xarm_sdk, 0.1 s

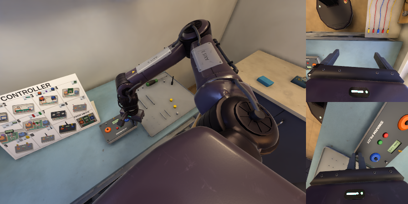R 407 -217 48, 0 0 -100, 90 44 0, 8. L 337 279 232, 0 0 -100, 24 97 0, 110. Base. Head -46 52. Camera 108 -54 650, 43 -45 -78, -72 -70 0
right.set_servo_cartesian([407.2, -217.2, 48.5, -179.8, -0.3, 115.9])
right.set_gripper_position(60)
left.set_servo_cartesian([337.5, 279.1, 232.0, 180.0, -0.2, 166.0])
left.set_gripper_position(850)
base.move(0.0, 0.0, 0.0)
head.move(-45.8, 51.6)

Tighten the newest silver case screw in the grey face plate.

right.set_servo_cartesian([407.5, -217.6, 48.9, -179.8, -0.3, 92.9])
right.set_gripper_position(0)
left.set_servo_cartesian([337.4, 279.1, 232.0, 179.9, -0.2, 166.0])
base.move(0.0, -0.1, 0.0)
